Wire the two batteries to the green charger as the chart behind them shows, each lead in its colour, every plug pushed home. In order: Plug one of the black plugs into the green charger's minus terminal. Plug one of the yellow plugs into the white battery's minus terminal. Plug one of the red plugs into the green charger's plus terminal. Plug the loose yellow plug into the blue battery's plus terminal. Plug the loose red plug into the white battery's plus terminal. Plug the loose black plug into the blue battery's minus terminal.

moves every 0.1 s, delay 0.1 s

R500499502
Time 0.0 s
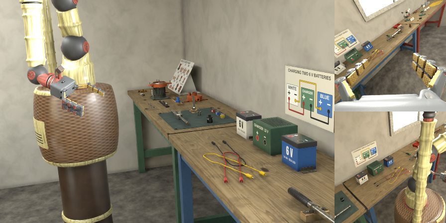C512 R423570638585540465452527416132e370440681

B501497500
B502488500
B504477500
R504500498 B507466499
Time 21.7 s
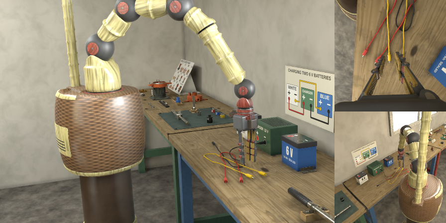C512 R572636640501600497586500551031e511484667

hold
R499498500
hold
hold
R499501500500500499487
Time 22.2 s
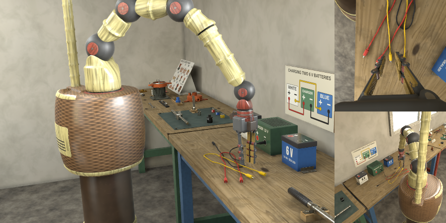C512 R571637639501600497587501549031e511485666

R499506500
R499512499
R500517498500499500500
R499519499
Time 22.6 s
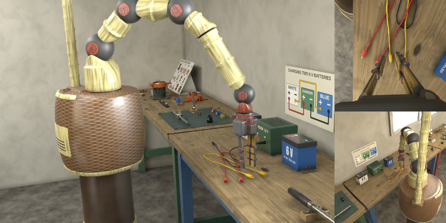C512 R572642638501600497587500550026e512490665

R499518500499499499500
R499513500
R498509501
R499504500
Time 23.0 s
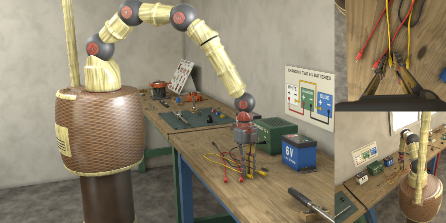C512 R572649638502600497586500550018e513495665

R499502500
hold
hold
R498498501500500500482
hold
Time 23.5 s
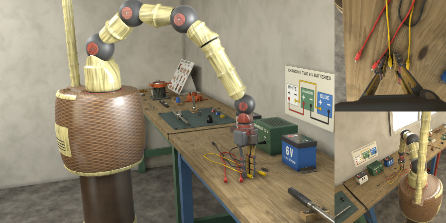C512 R572650638502600496586500550018e514496665

hold
hold
R499498500
hold
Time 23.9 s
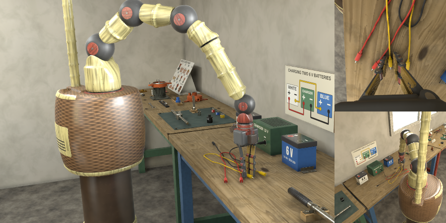C512 R572650638502600496586500550015e514496665

hold
hold
hold
R499495500
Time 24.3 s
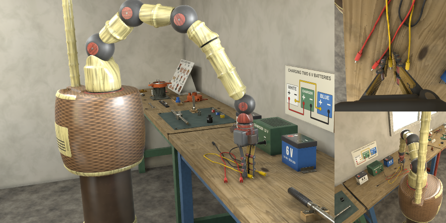C512 R572650638502600496586500550011e514496665

R499491500501500499500
R499483502503501499500
R499475506505503500500
R501466513509505500500
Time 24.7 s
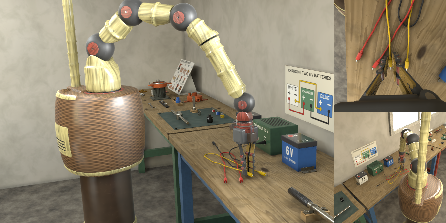C512 R572647638503600498587499550011e513493664

R502464521513507500500
R505465529515508499500
R506470537517509499500
R507474543517509499500
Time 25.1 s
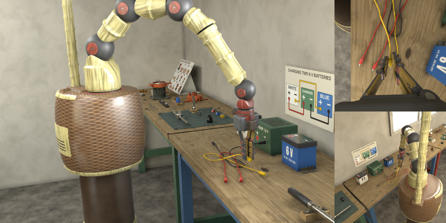C512 R573633647504599514591490540011e510484665

R508478546518509499500
R508481548518510499500
R507483549518510499500
R507484550518509499500
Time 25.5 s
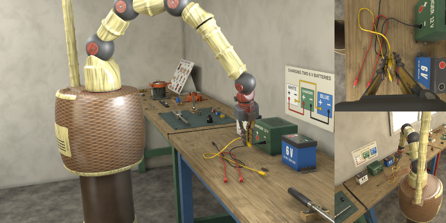C512 R578624666509592537595481524011e509480667

R508485550518509499500
R509487550518509499500
R509488550518510499500
R509488549517510498500
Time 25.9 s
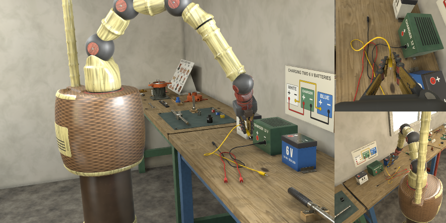C512 R582618687517580557597476505011e509480671

R508488550517509498500
R507490550518509499500
R508491550518510499500
R508492550518510499500
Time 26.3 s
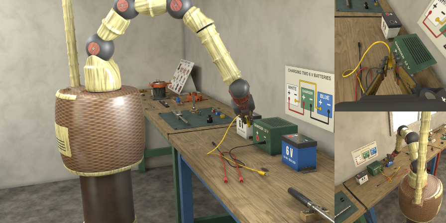C512 R587613709527564572596476486011e511483676

R508492550517510498500
R508492550517510498500
R508492550517509499500
R508494550518509499500
